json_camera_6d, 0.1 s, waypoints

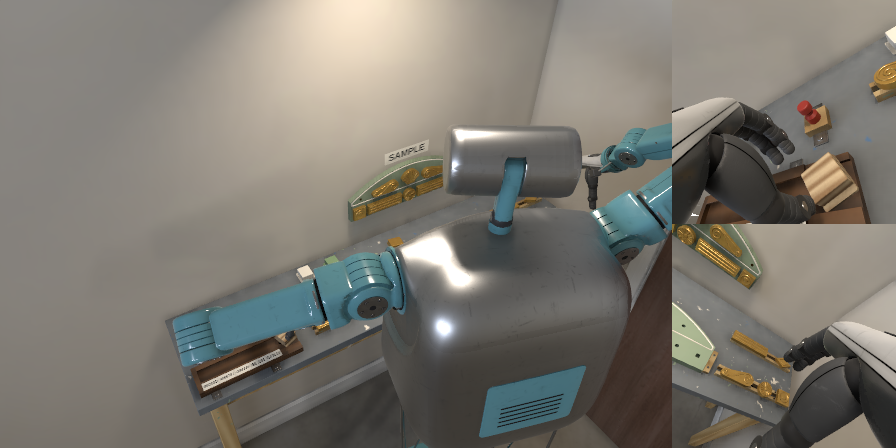R 639 -85 1369, 4 76 65, -23 -63 74, 96, tips 15 -12 123, 21 106 124, 4 106 125. L -147 273 1353, -2 69 72, 78 47 -42, 45, tips 15 -17 124, 24 -77 125, 6 -77 125. Base. Camera 1151, -4 -76 -65
{"right": {"position": [0.639, -0.085, 1.369], "rotation": [-0.973, 0.179, -0.143, -0.225, -0.628, 0.745], "gripper": 0.096, "thumb": [0.015, -0.012, 0.123], "index": [0.021, 0.106, 0.124], "middle": [0.004, 0.106, 0.125]}, "left": {"position": [-0.147, 0.273, 1.353], "rotation": [0.628, -0.553, 0.547, 0.778, 0.466, -0.422], "gripper": 0.045, "thumb": [0.015, -0.017, 0.124], "index": [0.024, -0.077, 0.125], "middle": [0.006, -0.077, 0.125]}, "base": [0.000, 0.000, 0.000]}

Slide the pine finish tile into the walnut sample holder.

{"right": {"position": [0.639, -0.085, 1.369], "rotation": [-0.973, 0.179, -0.143, -0.225, -0.628, 0.745], "gripper": 0.096, "thumb": [0.015, -0.012, 0.123], "index": [0.021, 0.106, 0.124], "middle": [0.004, 0.106, 0.125]}, "left": {"position": [-0.135, 0.284, 1.378], "rotation": [0.635, -0.547, 0.545, 0.772, 0.471, -0.428], "gripper": 0.045, "thumb": [0.015, -0.017, 0.124], "index": [0.024, -0.077, 0.125], "middle": [0.006, -0.077, 0.125]}, "base": [0.000, 0.001, 0.000]}
